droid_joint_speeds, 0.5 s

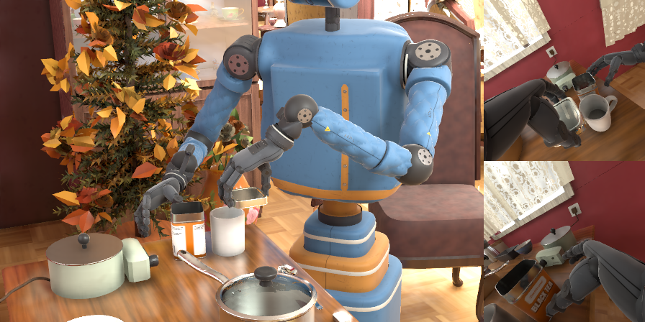R joints -3 34 -8 121 3 -35 103, 533 -268 802, 62 65 -44, 72 -69 0, 91, tips 16 -7 124, 28 100 125, 6 100 125, -17 100 122. L joints 63 7 -44 92 50 -83 12, 554 -52 902, -11 -14 -98, -67 74 -4, 75, tips 18 -2 124, 28 -93 125, 6 -94 124, -17 -92 121. Torso joints 272. Camera 1932 570 1458, -87 -40 -30, -41 91 -3

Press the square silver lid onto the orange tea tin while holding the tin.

[-0.07, 0.09, -0.01, 0.11, 0.03, 0.02, 0.01, 0.01, 0.000, 0.000, 0.000, 0.000, 0.005, -0.002, 0.000, 0.000, 0.000, 0.000, 0.000, 0.000, 0.42, -0.37, -0.41, -0.65, 0.26, 0.35, -0.05, 0.37, -0.003, 0.000, -0.002, 0.000, 0.000, 0.000, 0.000, 0.000, 0.000, 0.000, 0.000, 0.000, -0.002]
